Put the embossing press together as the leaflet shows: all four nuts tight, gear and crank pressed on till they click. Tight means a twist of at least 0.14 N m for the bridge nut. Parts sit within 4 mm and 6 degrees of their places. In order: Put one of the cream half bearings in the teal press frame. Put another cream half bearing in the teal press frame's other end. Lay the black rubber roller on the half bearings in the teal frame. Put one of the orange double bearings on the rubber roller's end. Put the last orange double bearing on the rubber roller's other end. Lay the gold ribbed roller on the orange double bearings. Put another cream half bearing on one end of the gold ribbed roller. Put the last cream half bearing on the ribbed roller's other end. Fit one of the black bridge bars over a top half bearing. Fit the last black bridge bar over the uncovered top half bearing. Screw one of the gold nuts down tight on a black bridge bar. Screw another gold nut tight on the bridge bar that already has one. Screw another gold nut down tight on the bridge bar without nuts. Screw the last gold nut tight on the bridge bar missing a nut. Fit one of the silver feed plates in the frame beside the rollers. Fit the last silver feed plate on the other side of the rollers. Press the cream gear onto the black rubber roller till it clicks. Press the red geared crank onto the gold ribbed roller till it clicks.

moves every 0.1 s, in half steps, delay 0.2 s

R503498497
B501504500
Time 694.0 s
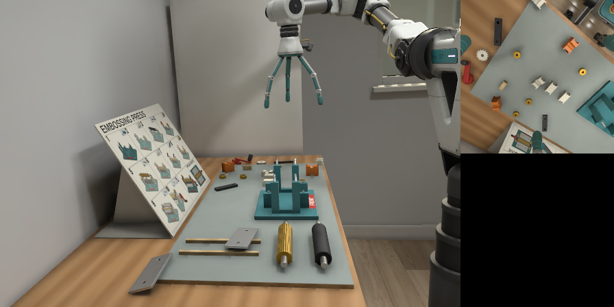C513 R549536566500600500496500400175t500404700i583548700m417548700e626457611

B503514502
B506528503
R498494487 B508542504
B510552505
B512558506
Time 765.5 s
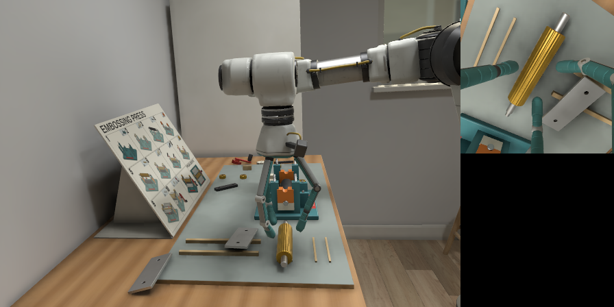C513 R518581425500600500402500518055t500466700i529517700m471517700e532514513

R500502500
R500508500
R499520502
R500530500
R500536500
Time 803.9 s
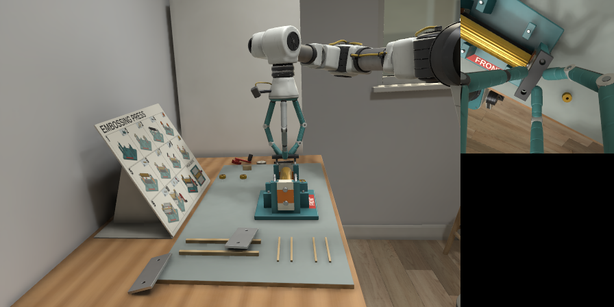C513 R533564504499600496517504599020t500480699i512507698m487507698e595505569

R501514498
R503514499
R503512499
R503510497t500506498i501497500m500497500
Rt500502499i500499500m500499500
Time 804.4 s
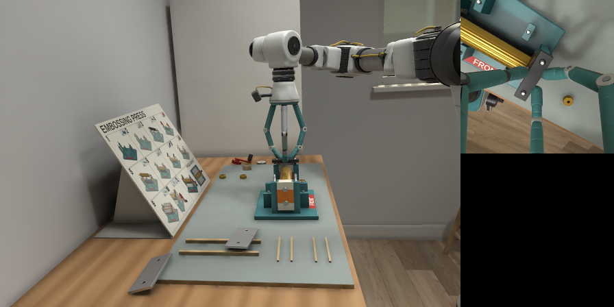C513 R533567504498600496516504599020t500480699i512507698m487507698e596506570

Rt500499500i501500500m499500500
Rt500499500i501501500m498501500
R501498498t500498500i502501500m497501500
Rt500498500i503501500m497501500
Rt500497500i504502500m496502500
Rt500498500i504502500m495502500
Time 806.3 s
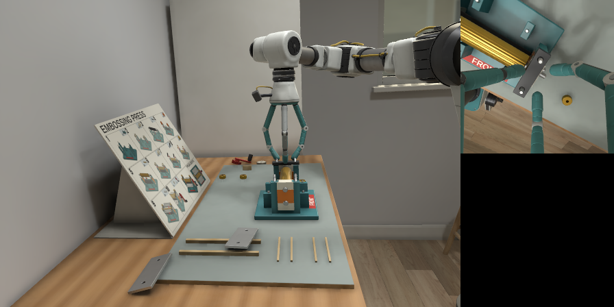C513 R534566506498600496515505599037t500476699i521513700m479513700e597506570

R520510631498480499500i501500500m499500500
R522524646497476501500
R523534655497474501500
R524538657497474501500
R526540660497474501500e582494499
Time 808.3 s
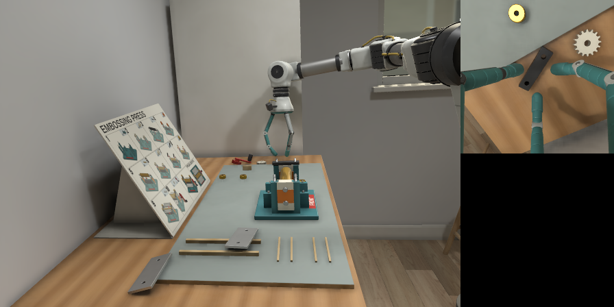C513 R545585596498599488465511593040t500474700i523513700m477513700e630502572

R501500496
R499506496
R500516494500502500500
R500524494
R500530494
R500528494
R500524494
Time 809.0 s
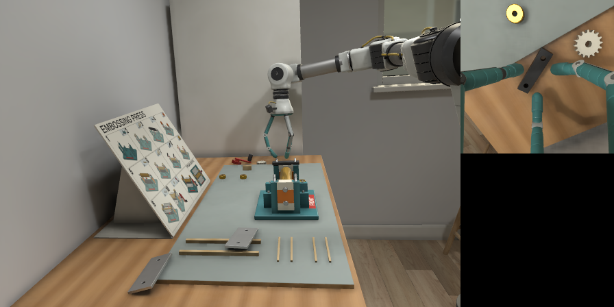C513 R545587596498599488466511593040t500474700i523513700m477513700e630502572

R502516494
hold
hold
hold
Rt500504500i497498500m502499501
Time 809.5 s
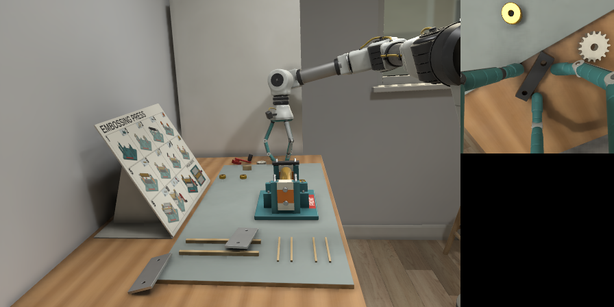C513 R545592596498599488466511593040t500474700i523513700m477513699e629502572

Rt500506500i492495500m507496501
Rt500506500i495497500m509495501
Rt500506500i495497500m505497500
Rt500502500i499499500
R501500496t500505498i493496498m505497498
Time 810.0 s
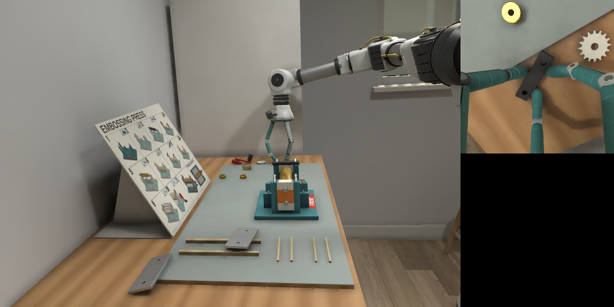C513 R545592596498599488466510593026t500480700i517510700m484509700e629502572

Rt500508497i491494497m509494497
hold
Rt500508498i495495498
Rt500507498i497495499m503495499
Ri498494499m502495499
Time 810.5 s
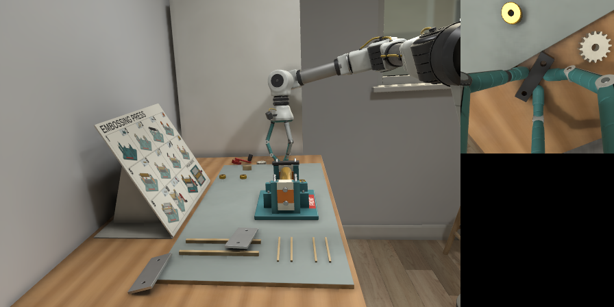C513 R545593595498599488466511593018t500482699i511509699m489508698e629502572

Rm501494499
hold
hold
R501490496e493508502
R502482494t500508498i499494498m501494499e493510502
R500466481501502498500
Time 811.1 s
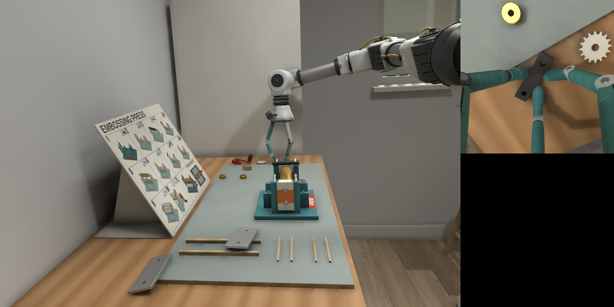C513 R545593595498599488466511593018t500481699i511508699m489508698e629502572

R498454461501504496500
R492444428501508496500
R485440396502512494500i500493499m500494499
R482440368504514493500
R479442350504516493500
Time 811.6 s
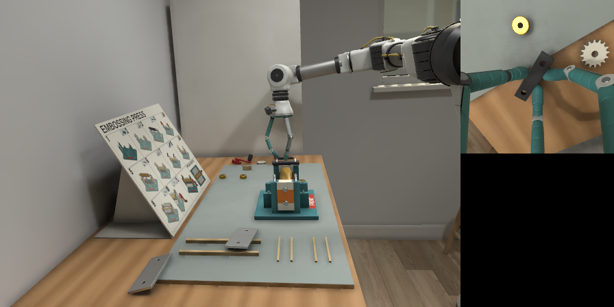C513 R544587591499599488468511594018t500481699i511508698m488508698e631502572

R478446341504518493500
R479446338504518493500
R479446338504518493500
R480446336506518494500
R480446336506518496500
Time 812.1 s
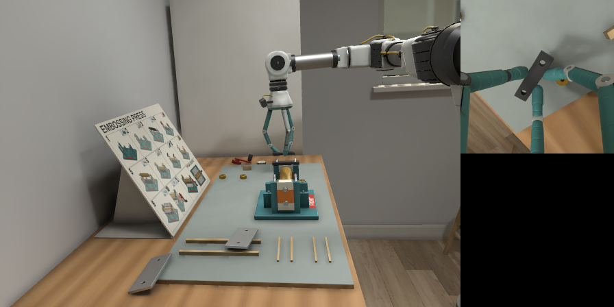C513 R540576563502600492479509597019t500481700i512507698m488507698e628502573

R480446336506518496500
R479448338506520496500
R478448335506520496500e377508485
R478452335507520498500e371502477
R481456334509518499500
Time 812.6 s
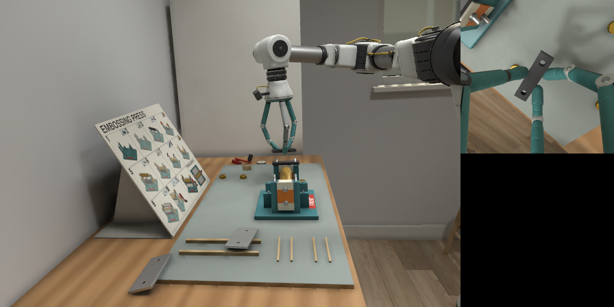C513 R536566531505600496491505600019t500481700i512507698m488507698e612504572

R481466334508518501500
R481476332508518501500
R479484331508520501500e346496425
R481488334508520502500e351494414
R483496347506518502500t500509497i500495500e369494411
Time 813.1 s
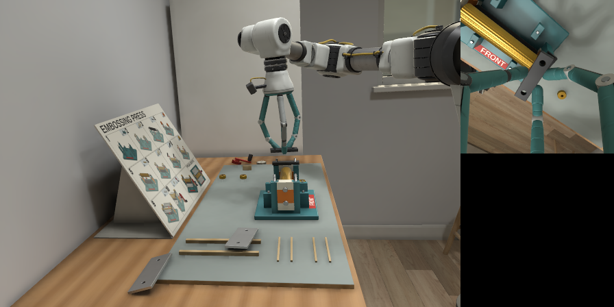C513 R531559499506600501504499600019t500481700i512507698m488507698e582504565

R488504370506514502500e394500419
R491514406503510503500e431502442
R496522440501506503500
R500522468
R502518486
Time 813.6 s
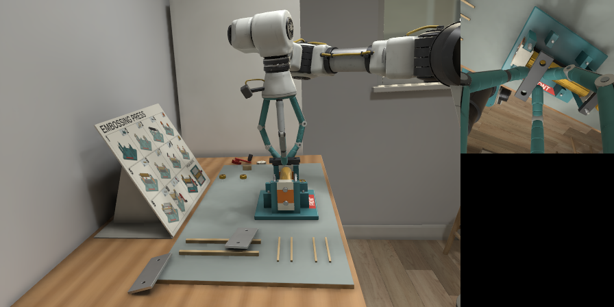C513 R528559470505600506515494599019t500481699i512508699m488507698e555503547

R502510494
hold
hold
hold
R501500498
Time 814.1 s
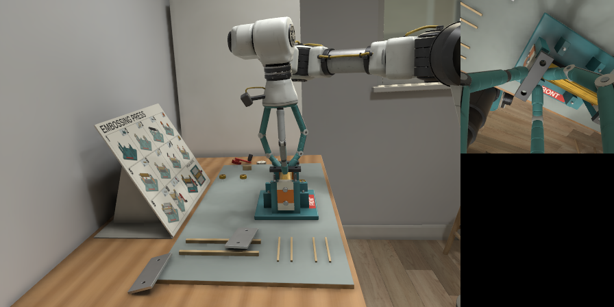C513 R527562467505600505517494598019t500481699i512508699m488507698e553505545

R500502500497500501500
R499504502495500503500
R501506503
R502508501495498503500
R503508499
R501510498
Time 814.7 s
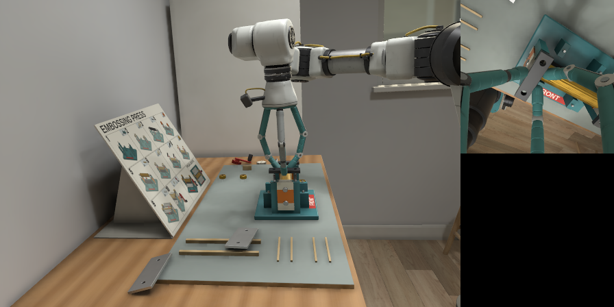C513 R527563467504600503517496599019t500481699i512508699m488507698e555505546

R501512498500500500500
R503514499
R503516499
R503514499
R503512499t500507498i500495499m501496499
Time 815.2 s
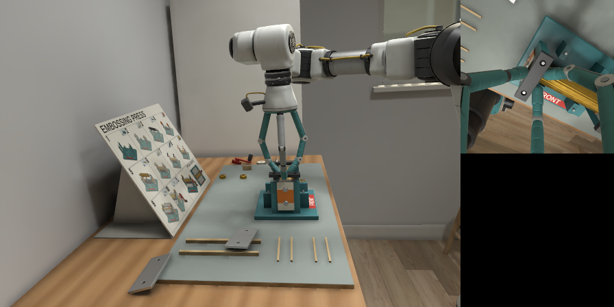C513 R527566467503600502516497599019t500481699i512508699m488507698e556507547

Rt500502500i500498500m500499500
Rt500499500i501500500m499500500
Rt500499500i501501500m498501500
Rt500498500i502501500m497501500
R501498496t500498500i503501500m497501500
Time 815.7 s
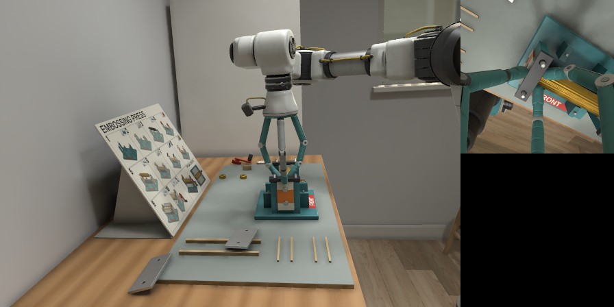C513 R527568467503600502516497599020t500480700i512508699m488508698e556508547

Rt500495500i507503500m494503500
Rt500495500i507503501m494503501
Rt500498500m495502501
Ri503501500m497501501
hold
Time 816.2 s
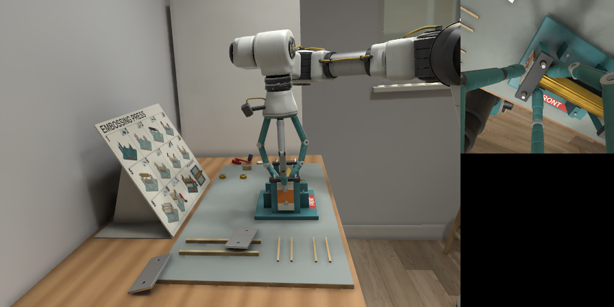C513 R527568467503600502516497599033t500474700i519511699m482511699e556508547

Rt500501500
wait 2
R503490499
R504482501
R507468511500496500500
R514458528500492500500t500501500i499500500m501500500
R524456556499482502500t500505499i495497499m505497499
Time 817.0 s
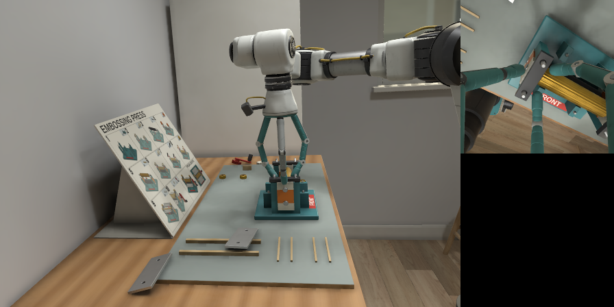C513 R527567467503600502516497599036t500475700i522512699m479512699e556508547

R533460585497474501500t500501500i499500500m501500500
R546472612497466501500m499500500
R551482628497460501500
R557492636497458501500
R556500638499458502500
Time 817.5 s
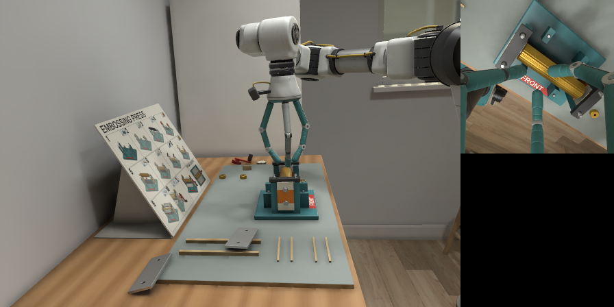C513 R531560479502600501504499600032t500477699i520511699m481511699e567505556

R555518634500458500500
R551536626500460500500
R545562614500464500500
R542584604499468502500
R538592590501472503500
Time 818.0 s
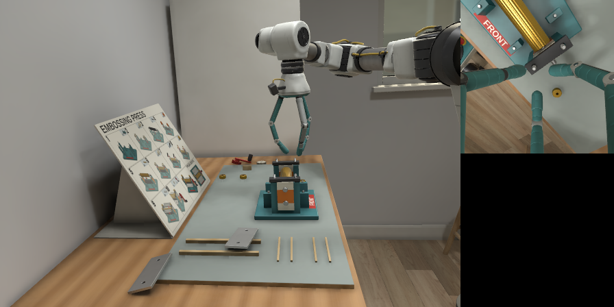C513 R541562506501600500475500597034t500477700i520512699m480512699e599505570

R532590576501476503500
R526570557501482503500
R517550539502488501500
R510528522500492500500
hold
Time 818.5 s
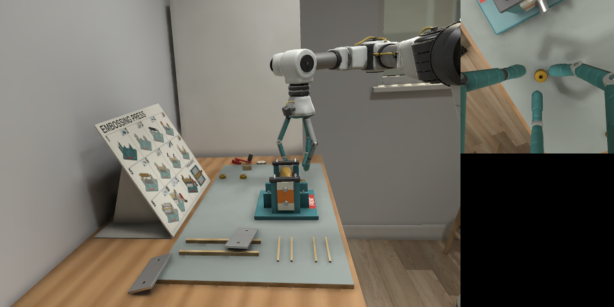C513 R548579524500600500457500590034t500477700i520512699m480512699e622503573

hold
hold
hold
R501502496
R501506496
R499516496
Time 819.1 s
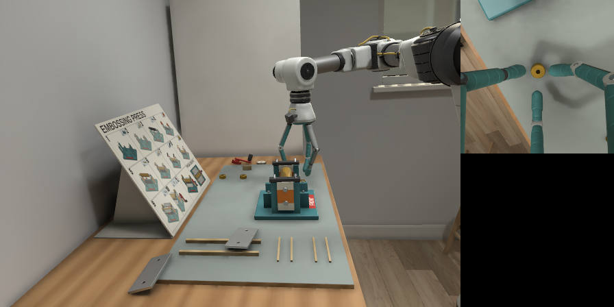C513 R549583527500600500454501589034t500477700i520512699m480512699e625502573

R499522496
R501528498
R501528498
R503522499
R503516499
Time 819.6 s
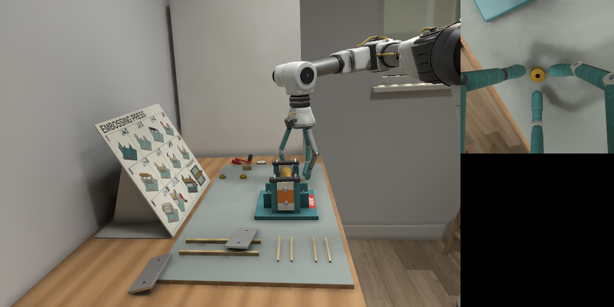C513 R549587527500600500454501589034t500477700i520512699m480512699e624502573

hold
hold
hold
Rt500503500i498499500m502499500
Rt500505500i496498500m504498500
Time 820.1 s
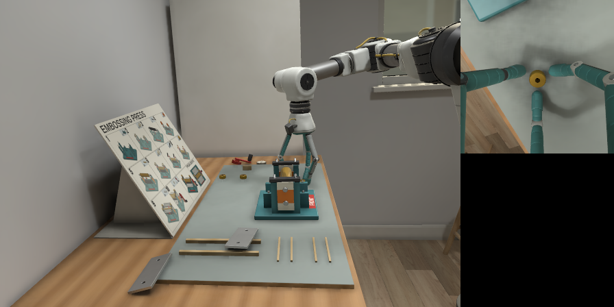C513 R549590527500600500454501589034t500477700i520512699m480512699e624503573

Rt500505500
Rt500505500i496498500m504498500
Rt500504500i497498500m504498500
Ri497498500
Rt500503499i497498499m504498499
Rt500508497i491495497m509495497
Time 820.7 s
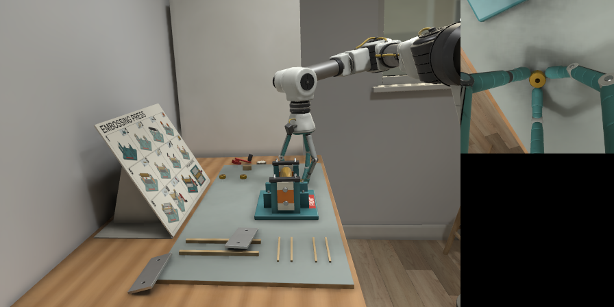C513 R549590527500600500454501589021t500484700i515509699m485509699e624503573

Rt500512495i485491494m515491494
hold
Rt500510497m515491494
hold
hold
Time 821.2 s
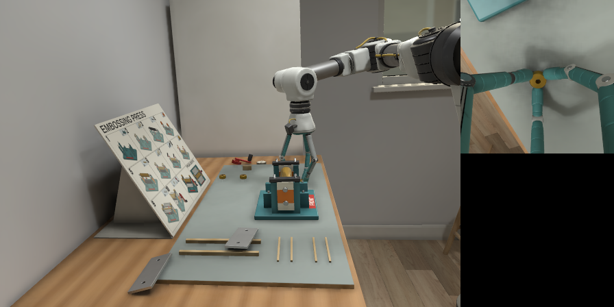C513 R549590527500600500454501589016t500487698i513508698m487508699e624503573

R501490496i487493495
R499480496502498501500
R495462490502488501500
R489446484500474500500
R478430472500452500500
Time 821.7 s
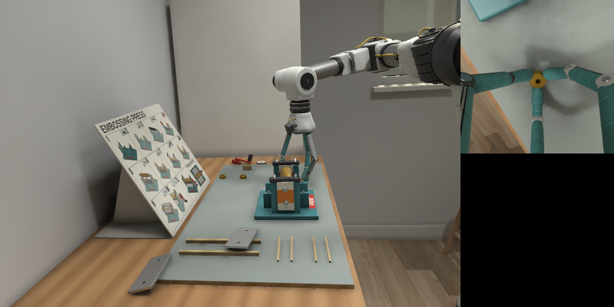C513 R549589527500600500454500589016t500487698i513508698m487508699e624503573

R467418460500430500500
R457412450500412500500
R453412445500400500500
R450416442500394500500e410508492
R448420439500390500500e406500486
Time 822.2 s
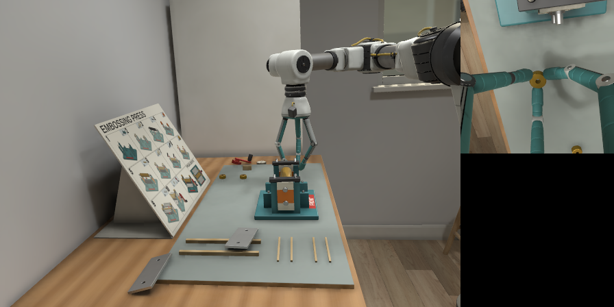C513 R544576522500600500427500568016t500487698i513508698m487508699e616504573

R448428439502390501500e405496482
R450440440502392501500e408496478
R455458445502402501500i486494495e419500478
R461476452500416500500e437502481
R471496465500438500500e458504486
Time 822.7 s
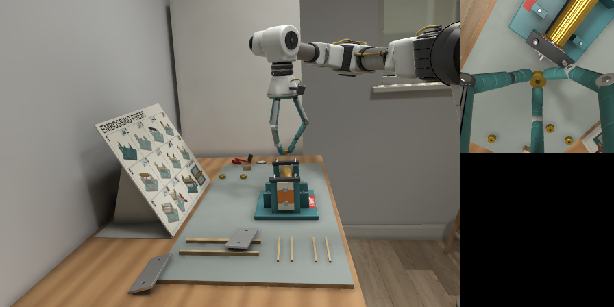C513 R533561510500600500400500501016t500487698i513508698m487508699e597504570

R484510478500460500500e481504494
R494516487500478500500
R498516493
hold
R501504496
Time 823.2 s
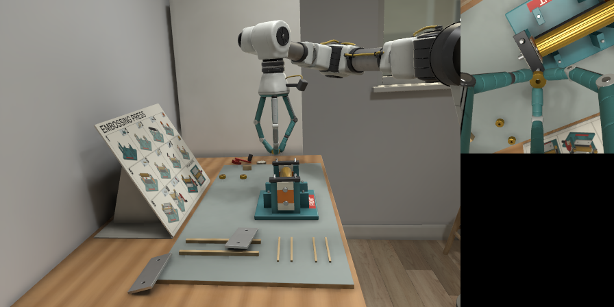C513 R527561504500600500408500460016t500487698i512508698m487508699e587505567

hold
hold
Rt500509498m516491494
hold
hold
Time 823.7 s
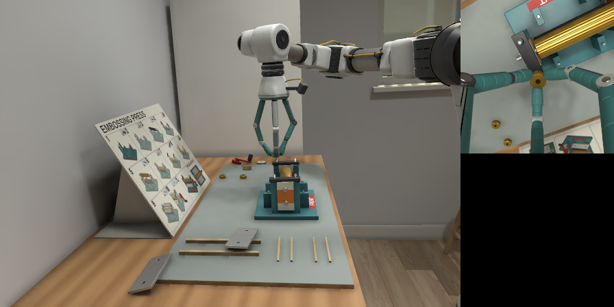C513 R527562504500600500409500458016t500487698i512508698m487508699e587505567

R503498499501500503500
R504500499501500504500t500508497i487493495m515492494
R507504498500500506500
R507506498499500508500i488494496m514493495
R507508498499500508500i487493495m516492493
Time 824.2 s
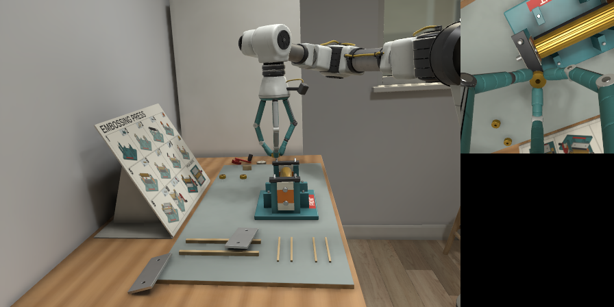C513 R527562504499600500409499458016t500487699i512508698m487508699e588505567

R504508499500500506500
R504508499t500509497i486493495m516491493
R503506499
R503506499
hold
